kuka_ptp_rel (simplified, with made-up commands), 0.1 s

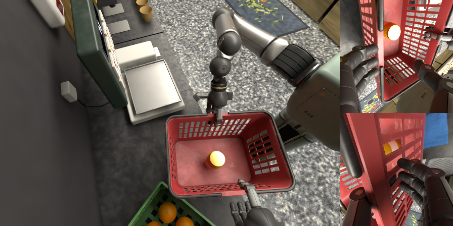R joints 140 94 -115 142 -70 20 -88, 397 -260 1197, 33 50 -80, -44 -67 -60, 2, tips 0 -9 144, 23 11 147, 0 11 146, -23 11 146. L joints 128 16 -124 75 -34 73 -122, 552 -23 1309, -35 -53 -78, -43 -64 63, 58, tips 0 38 145, 23 -37 146, 0 -37 146, -23 -37 146. Torso joints 842. Camera 707 -141 1865, -24 -37 -90, -80 60 -3

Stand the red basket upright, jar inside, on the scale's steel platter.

R: GRIP(0.0)
L: GRIP(61.6)
